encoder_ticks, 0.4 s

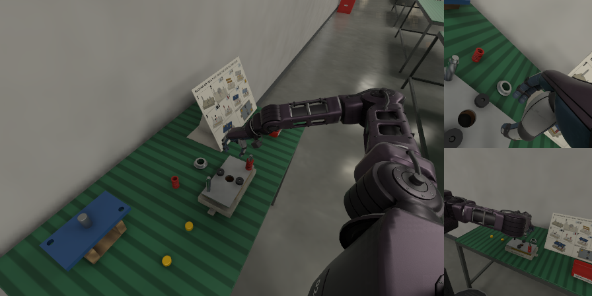R joints 96 97 -114 115 59 -40 36, 405 -407 956, 1 0 -100, 100 -6 1, 41, tips 12 12 104, 20 66 105, 6 66 105, -9 33 56, -18 33 50. Torso joints 713. Base. Camera 231 115 1493, 28 -67 -69, -90 -43 5
3136,3147,749,3360,2723,1589,2458,41,12,12,104,20,66,105,6,66,105,-9,33,56,-18,33,50,713,0,0,2048

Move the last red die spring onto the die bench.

3164,3279,735,3356,2829,1605,2258,41,12,12,104,20,66,105,6,67,105,-9,34,55,-17,33,49,713,0,0,2048
